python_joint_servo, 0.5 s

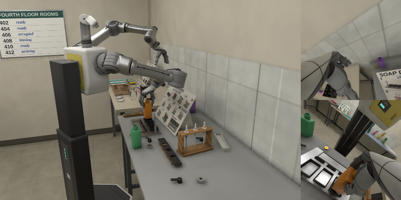R joints 56 54 -65 122 108 -81 -79, 421 -146 996, 0 0 -100, -89 46 0, 46, tips 13 19 134, 25 81 135, 6 81 136, -11 82 131. L joints 115 36 -96 80 -95 66 -108, 673 -43 1269, 0 0 -100, -100 0 0, 104, tips 9 10 133, 25 -112 135, 6 -113 135, -11 -113 131. Torso joints 858. Base. Camera -659 -1418 1550, 63 72 -30, 75 -66 -3
right.servo_j([0.973, 0.938, -1.130, 2.134, 1.885, -1.419, -1.373])
right.gripper.move(0.046)
right.move_thumb(0.013, 0.019, 0.134)
right.move_index(0.025, 0.081, 0.135)
right.move_middle(0.006, 0.081, 0.136)
right.move_ring(-0.011, 0.082, 0.131)
left.servo_j([2.002, 0.621, -1.668, 1.405, -1.654, 1.154, -1.879])
left.gripper.move(0.104)
left.move_thumb(0.009, 0.010, 0.133)
left.move_index(0.025, -0.112, 0.135)
left.move_middle(0.006, -0.113, 0.135)
left.move_ring(-0.011, -0.113, 0.131)
torso.move(0.858)
base.move(0.000, 0.000, 0.000)

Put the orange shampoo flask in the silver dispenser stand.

right.servo_j([0.950, 0.925, -1.146, 2.120, 1.853, -1.408, -1.388])
right.gripper.move(0.032)
right.move_thumb(0.014, 0.052, 0.125)
right.move_index(0.024, 0.063, 0.132)
right.move_middle(0.006, 0.071, 0.133)
right.move_ring(-0.011, 0.077, 0.131)
